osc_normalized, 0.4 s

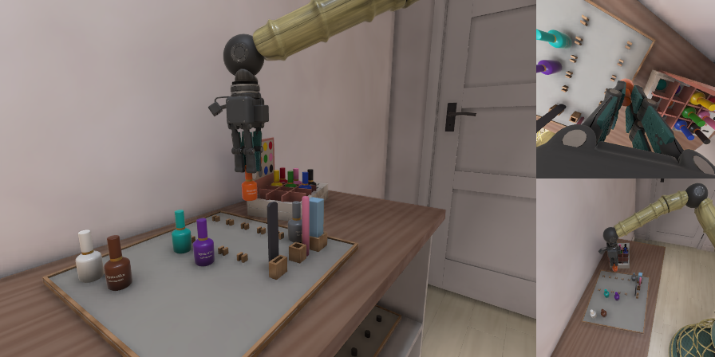R 766 -452 152, 0 0 -100, 0 -100 0, 12. Camera 433 110 256, 44 -87 -21, -90 -44 -3

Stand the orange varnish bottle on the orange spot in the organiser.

[-0.118, -0.568, 0.083, 0.000, 0.000, -0.001, 0.99]
